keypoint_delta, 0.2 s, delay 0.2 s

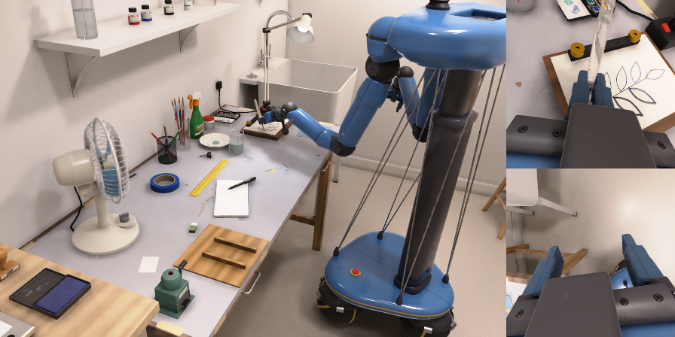R 713 799 2123, -7 90 43, 97 16 -19, 80. L 62 828 1975, -51 52 69, 80 0 60, 10. Base. Camera 1660, 1 48 87, 100 -2 0

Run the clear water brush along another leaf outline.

R500500500 L491497542493500495508500506 B500500500
